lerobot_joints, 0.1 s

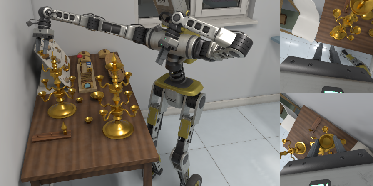R joints 116 66 -95 53 -80 89 -15, 520 -541 1172, 43 13 -90, 10 -99 -10, 45. L joints 124 45 -78 129 -74 89 47, 337 97 1208, 44 -19 -88, -63 -77 -15, 24. Torso joints 440. Base. Camera 1382 758 1743, -70 -52 -50, -59 81 -1
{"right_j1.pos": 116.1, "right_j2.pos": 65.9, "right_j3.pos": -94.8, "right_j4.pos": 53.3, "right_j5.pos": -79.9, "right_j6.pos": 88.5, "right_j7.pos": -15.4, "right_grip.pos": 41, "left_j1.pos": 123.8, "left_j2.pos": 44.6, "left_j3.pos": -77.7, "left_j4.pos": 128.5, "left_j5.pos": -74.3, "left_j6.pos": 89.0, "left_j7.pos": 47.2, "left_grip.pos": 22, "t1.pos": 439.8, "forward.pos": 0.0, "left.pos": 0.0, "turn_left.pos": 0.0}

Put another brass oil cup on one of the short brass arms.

{"right_j1.pos": 113.4, "right_j2.pos": 70.2, "right_j3.pos": -93.3, "right_j4.pos": 49.8, "right_j5.pos": -77.0, "right_j6.pos": 89.5, "right_j7.pos": -36.9, "right_grip.pos": 32, "left_j1.pos": 123.8, "left_j2.pos": 44.6, "left_j3.pos": -77.8, "left_j4.pos": 128.5, "left_j5.pos": -74.3, "left_j6.pos": 89.1, "left_j7.pos": 47.2, "left_grip.pos": 22, "t1.pos": 439.9, "forward.pos": 0.0, "left.pos": 0.0, "turn_left.pos": 0.0}
